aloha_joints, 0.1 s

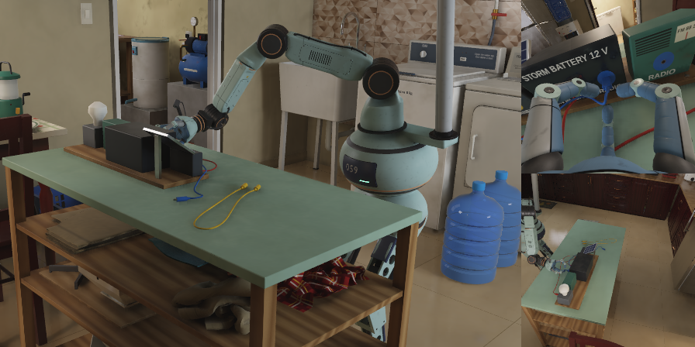R joints 51 62 82 119 69 -12, 558 -439 63, 98 7 -18, -9 -68 -73, 31, tips 0 -22 132, 19 11 133, -23 13 133. Torso joints 255. Base. Camera 1652 1353 565, -63 -73 -28, -76 65 3
[0.896, 1.085, 1.425, 2.070, 1.205, -0.207, 0.22, 0.000, -0.022, 0.132, 0.019, 0.011, 0.133, -0.023, 0.013, 0.133, 0.255, 0.000, 0.000, 0.000]

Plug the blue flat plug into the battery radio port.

[0.918, 1.040, 1.454, 1.993, 1.171, -0.472, 0.23, 0.000, -0.022, 0.132, 0.019, 0.011, 0.133, -0.025, 0.015, 0.133, 0.255, 0.000, 0.000, 0.000]
